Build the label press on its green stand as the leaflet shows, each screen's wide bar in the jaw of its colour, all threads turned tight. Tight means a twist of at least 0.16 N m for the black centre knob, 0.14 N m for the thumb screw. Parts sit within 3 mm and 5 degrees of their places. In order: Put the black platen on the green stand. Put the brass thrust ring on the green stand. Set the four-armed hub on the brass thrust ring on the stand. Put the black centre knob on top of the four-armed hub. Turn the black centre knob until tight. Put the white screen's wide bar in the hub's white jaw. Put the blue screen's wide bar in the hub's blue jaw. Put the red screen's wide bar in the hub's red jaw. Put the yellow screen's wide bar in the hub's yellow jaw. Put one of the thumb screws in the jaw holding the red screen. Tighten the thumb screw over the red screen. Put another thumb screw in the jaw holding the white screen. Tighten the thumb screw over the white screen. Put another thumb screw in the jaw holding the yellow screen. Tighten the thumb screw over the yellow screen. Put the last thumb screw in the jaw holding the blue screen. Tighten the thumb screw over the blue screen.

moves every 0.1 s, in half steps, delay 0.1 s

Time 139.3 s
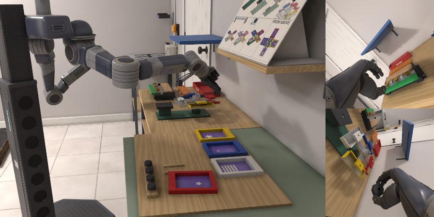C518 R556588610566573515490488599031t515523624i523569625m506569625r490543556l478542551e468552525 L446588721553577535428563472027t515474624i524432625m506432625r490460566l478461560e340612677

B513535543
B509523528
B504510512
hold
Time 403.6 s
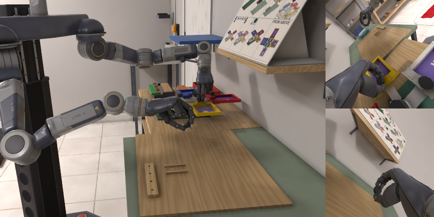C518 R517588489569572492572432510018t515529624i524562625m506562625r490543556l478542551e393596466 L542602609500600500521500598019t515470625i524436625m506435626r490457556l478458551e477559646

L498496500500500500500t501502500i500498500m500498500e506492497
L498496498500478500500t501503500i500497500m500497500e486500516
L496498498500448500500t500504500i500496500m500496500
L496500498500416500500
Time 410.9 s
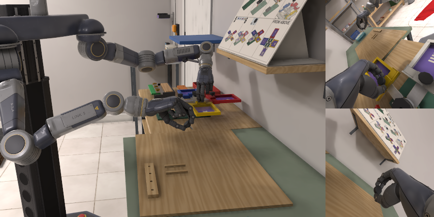C518 R517588489569572492572432510018t514529624i524562625m506562625r490543556l478542551e393596466 L542602609500600500511500599023t515473625i524434626m506435626r491460558l478460552e474565647

L496498500500404500500t500504500m500494500r500500502l501501504
L496496498500398498500t500502500i500498500m500496500r499499505l500501503e426542537
L496498497500398500500m500499500r499500504
L496498497500400500500m500501500r500501503l500500502
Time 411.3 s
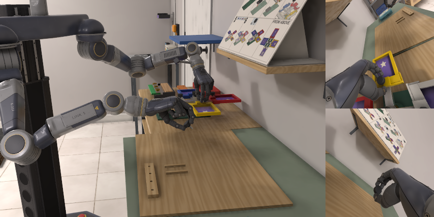C518 R516588490569572492572432510018t515529624i524562625m506561625r490543556l478542551e393596466 L542602609499600501444499583031t515476624i524430625m506430625r490460562l479461555e459574654

L496498497500400500500r500500502
L498498498500400500500r500500502
L498498498500400500500l500500502
L498498498500398500500r500500502e528506479
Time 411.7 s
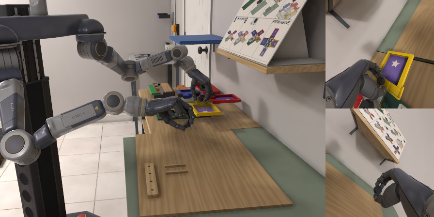C518 R516588489569572492572432510018t515529624i524562625m506561625r490543556l478542551e393596466 L542602609499600500403499523031t515476624i524430625m506431626r490460564l479461557e455579654

L498498498500398500500t500496500i499504500m500505500l500500502
L498498500502396500500
L498498500502408500500t500496500i500504500m500506500e565494452
L498498500502446500500t500496500i500504500m500506500
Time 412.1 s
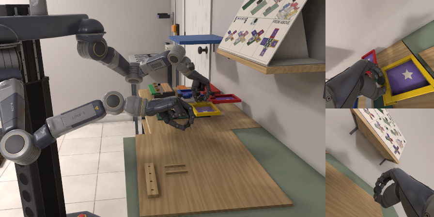C518 R517588489569572492572432510018t515529624i524562625m506561625r490543556l478542551e393596466 L542602609500600499413500451024t515473624i523434625m506435626r490460566l478461559e466579645

Li500504500m500501499
L496498500t500501500i500505500
Lt500497500i500501500m500503499
L496498498500512502500t501485496i499506498m500509497r500500498l501500498
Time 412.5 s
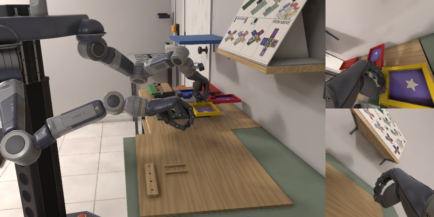C518 R516588490569572492572432510018t515529624i524562625m506561625r490543556l478542551e393596466 L542602609500600500421500438022t515473625i524437626m506436625r490460566l478461559e468578644

L498500498500550500500t502477493i498509497m500512496r500500497
L498500500500586500500t501480493m500510496l501499497e443502545
L496498500500602500500t501478492i498510496m499511495r500500497
L496498500498604500500t501476491i498512496m499513495r500500497l501500498
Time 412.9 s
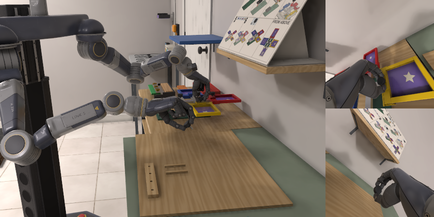C518 R516588489569572492572432510018t515529624i524562625m506561625r490543556l478542551e393596466 L542602609499600500403499477018t516470624i524437625m506438625r490460563l479460557e458578652

L498498500498600500500t501473489i498513495m499514494r500500497l500500498e469488528
L500498502498598498500t501471488i498515495m500514494r500500497l500500498
L500498502498598498500r500500497l500500498
L498498502500596498500l500499498
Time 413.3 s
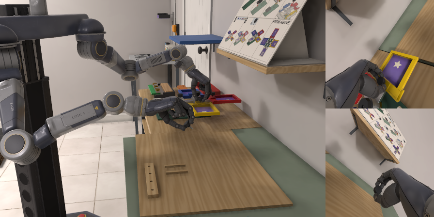C518 R516588489569572492572432510018t515529624i524562625m506561625r490543556l478542551e393596466 L542602609499600500413499550017t517470624i524437625m505439625r490460560l479460554e455575655

L498498500500578498500r500499498l500499498
L498498500498558500500
L498498500500548502500e535476490
L498498500500544500500t498472488r499499499l500499499
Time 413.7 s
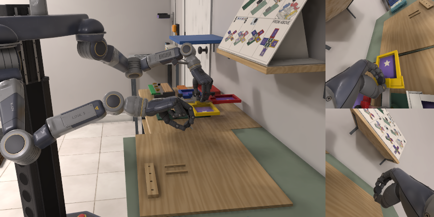C518 R517588489569572492572432510018t515529624i524562625m506561625r490543556l478542551e393596466 L542602609500600500451500587017t519469624i524436625m506439625r491459558l479459552e462571654

L498498500500534500500
L498498500500524500500
L498498500500518500500t495473489i498516494r500499499
Ri498493498m501495498 L498498500500516500500
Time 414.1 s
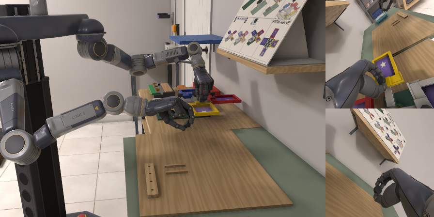C518 R517588489569572492572432510018t515529624i524562625m506561625r490543556l478542551e393596466 L542602609500600500472500596016t520469624i524436625m506440625r490459557l478458551e466569652

L498498500500516500500
L498498500502516500500t493473489r500499499
L498498500500500500500
hold
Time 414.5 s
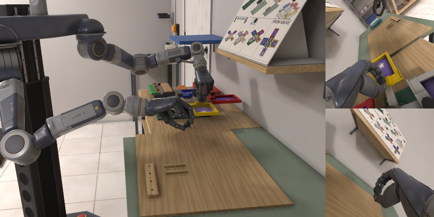C518 R516588489569572492572432510018t515529624i524562625m507561625r490543556l478542551e393596466 L542602609500600500482500598016t520469624i524436625m506440625r490458556l478458551e468568651

Lt492473488
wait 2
L498498500500502500500t491473489i497515495
L498498500500514500500
L498498498500526500500
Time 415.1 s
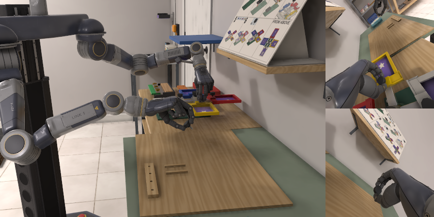C518 R516588489569572492572432510018t515529624i524562625m507561625r490543556l478542551e393596466 L542602609499600499480501598016t519469624i524436625m506440625r490457556l478458551e468568650

L498498498500520500500
Lt490473488
hold
Lt489473488
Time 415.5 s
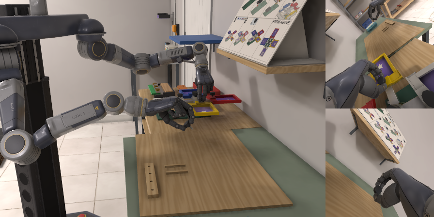C518 R517588489569572492572432510018t515529624i524562625m507561625r490543556l478542551e393596466 L542602609499600499490501600016t519469624i523436625m506440625r490457556l478458551e470567649

L498498500500504498500
L498498500500516498500
L500498498500526500500t488473488
Lt496475490i498517494
